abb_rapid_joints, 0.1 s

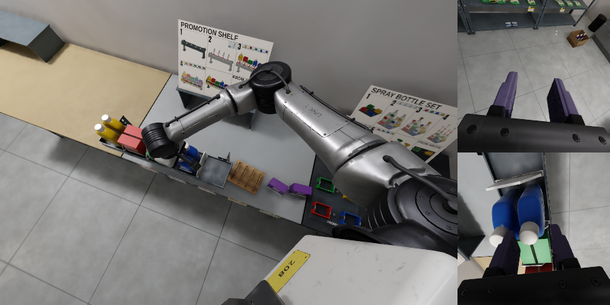R joints 71 20 -95 94 68 -84 -132, 492 -43 1174, 4 -8 -100, -48 87 -9, 44. L joints 52 118 -105 118 8 -68 -34, 130 758 1282, 6 88 -46, 99 1 13, 44. Torso joints 678. Base. Head -40 69. Camera 203 -36 1801, 28 -23 -93, -65 -76 0
T_ROB_R: MoveAbsJ [70.8,19.8,-95.2,93.7,67.8,-83.9,-131.9], vmax, fine, tool0;
T_ROB_R: g_MoveTo 44.2;
T_ROB_L: MoveAbsJ [52.1,117.6,-105.2,117.9,8.4,-67.8,-34.1], vmax, fine, tool0;
T_ROB_L: g_MoveTo 44.3;
Set_torso [677.6];
Set_base [0.0,0.0,0.0];
Set_head [-40.2,68.8];

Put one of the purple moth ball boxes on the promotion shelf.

T_ROB_R: MoveAbsJ [72.3,22.9,-94.1,96.3,69.2,-85.1,-132.1], vmax, fine, tool0;
T_ROB_L: MoveAbsJ [52.1,117.5,-105.2,117.9,8.4,-67.9,-34.1], vmax, fine, tool0;
Set_head [-40.1,68.8];
